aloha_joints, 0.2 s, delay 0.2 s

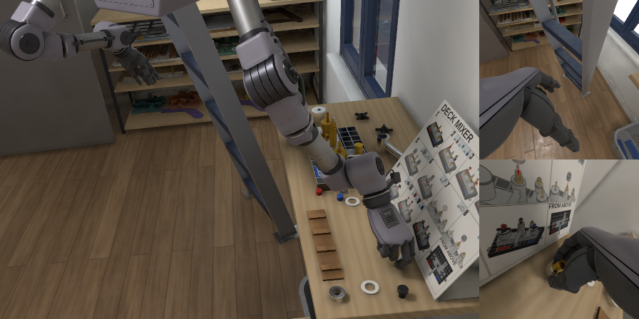R joints -37 37 58 5 -43 131, -16 -693 21, 1 0 -100, -48 -88 0, 29, tips 15 24 125, 22 68 126, 5 69 125, -11 40 66, -27 37 59. L joints -61 5 139 3 -49 58, 158 250 219, 9 -53 -84, -70 -63 33, 96, tips 15 12 123, 26 -105 124, 5 -106 125, -16 -106 122, -40 -102 103. Torso joints 734. Base. Camera -828 -941 867, 63 54 -56, 60 -80 -10
[-1.057, 0.083, 2.433, 0.059, -0.855, 1.017, 1.00, 0.015, 0.012, 0.123, 0.026, -0.105, 0.124, 0.005, -0.106, 0.125, -0.016, -0.106, 0.122, -0.040, -0.102, 0.103, -0.647, 0.639, 1.010, 0.082, -0.751, 2.289, 0.30, 0.015, 0.024, 0.125, 0.022, 0.068, 0.126, 0.005, 0.069, 0.125, -0.011, 0.040, 0.066, -0.027, 0.037, 0.059, 0.734, 0.000, 0.000, 0.000]

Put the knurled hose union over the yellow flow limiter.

[-1.057, 0.082, 2.434, 0.060, -0.856, 1.016, 1.00, 0.015, 0.012, 0.123, 0.026, -0.105, 0.124, 0.005, -0.106, 0.125, -0.016, -0.106, 0.122, -0.040, -0.102, 0.103, -0.646, 0.639, 1.008, 0.080, -0.750, 2.289, 0.11, 0.017, 0.049, 0.116, 0.021, 0.054, 0.122, 0.005, 0.057, 0.121, -0.011, 0.040, 0.063, -0.027, 0.037, 0.057, 0.734, 0.000, 0.000, 0.000]
